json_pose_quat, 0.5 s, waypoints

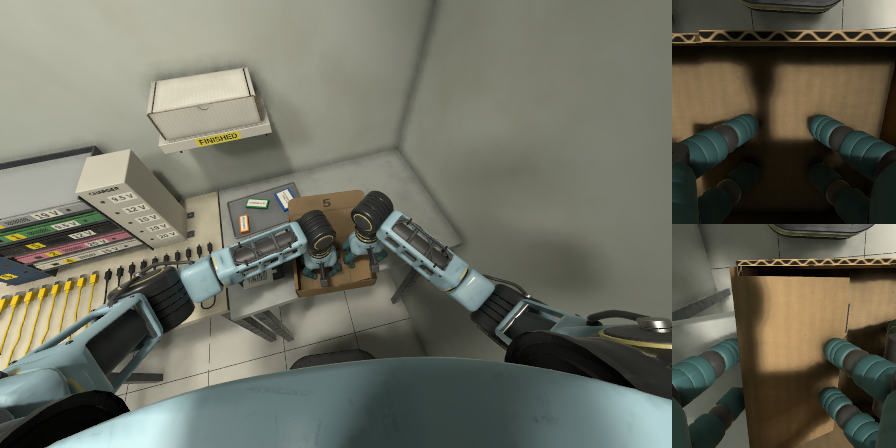R 394 -117 857, 0 0 -100, -5 100 0, 49, tips 19 -32 131, 19 33 131, -19 32 131, -19 -32 131. L 388 1 818, 1 0 -100, -4 100 0, 31, tips 19 23 131, 19 -24 131, -19 -26 131, -19 26 131. Base. Head -7 57. Camera 117 -9 1479, 54 -6 -84, -12 -99 0
{"right": {"position": [0.394, -0.117, 0.857], "rotation": [0.001, -0.024, 1.000, -0.001], "gripper": 0.049, "thumb": [0.019, -0.032, 0.131], "index": [0.019, 0.033, 0.131], "middle": [-0.019, 0.032, 0.131], "ring": [-0.019, -0.032, 0.131]}, "left": {"position": [0.388, 0.001, 0.818], "rotation": [0.003, -0.022, 1.000, -0.001], "gripper": 0.031, "thumb": [0.019, 0.023, 0.131], "index": [0.019, -0.024, 0.131], "middle": [-0.019, -0.026, 0.131], "ring": [-0.019, 0.026, 0.131]}, "base": [0.000, 0.000, 0.000], "head": [-0.117, 1.001]}

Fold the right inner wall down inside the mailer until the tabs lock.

{"right": {"position": [0.407, -0.122, 0.843], "rotation": [0.044, -0.027, 0.999, -0.001], "gripper": 0.042, "thumb": [0.019, -0.032, 0.132], "index": [0.019, 0.027, 0.131], "middle": [-0.019, 0.026, 0.131], "ring": [-0.019, -0.030, 0.131]}, "left": {"position": [0.388, 0.004, 0.805], "rotation": [0.002, -0.022, 1.000, -0.001], "gripper": 0.034, "thumb": [0.019, 0.028, 0.132], "index": [0.019, -0.023, 0.131], "middle": [-0.019, -0.029, 0.132], "ring": [-0.019, 0.029, 0.133]}}
